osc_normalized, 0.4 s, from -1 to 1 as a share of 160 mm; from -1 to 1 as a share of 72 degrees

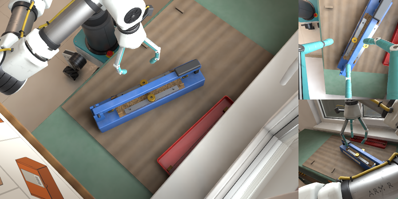R 472 -248 242, -3 4 -100, 83 -56 -5, 90, tips 0 -51 200, 45 25 199, -44 26 199. Base. Camera 818 -594 1136, -24 27 -93, 82 57 -5

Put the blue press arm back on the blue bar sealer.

done
